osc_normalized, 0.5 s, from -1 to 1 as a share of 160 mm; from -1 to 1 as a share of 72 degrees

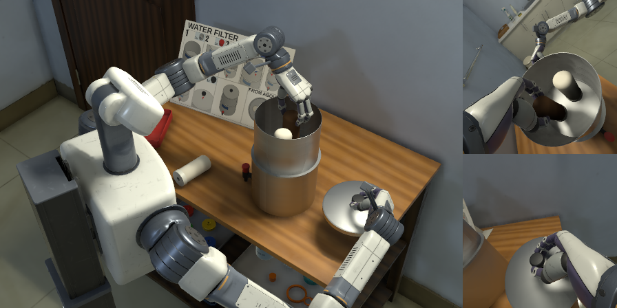R 637 -164 134, -9 76 -64, 99 12 0, 27, tips 14 26 124, 24 68 125, 6 67 125, -10 43 56, -22 41 51. L 582 92 281, 0 1 -100, -27 96 1, 43, tips 14 -18 124, 24 -76 125, 6 -75 125, -10 -40 63, -21 -39 57. Camera -209 -939 1370, 36 63 -69, 86 -51 -2

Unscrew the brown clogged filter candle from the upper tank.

[0.000, 0.000, 0.000, 0.000, 0.000, 0.000, 0.76, 0.000, 0.000, 0.000, 0.000, 0.000, 0.000, 0.000, 0.000, 0.000, 0.000, 0.000, 0.000, 0.000, 0.000, 0.000, 0.002, 0.001, 0.001, -0.004, -0.003, 0.386, 0.43, 0.003, -0.010, -0.005, 0.000, 0.013, 0.000, 0.001, 0.009, -0.001, 0.001, 0.001, -0.016, -0.003, -0.001, -0.014]
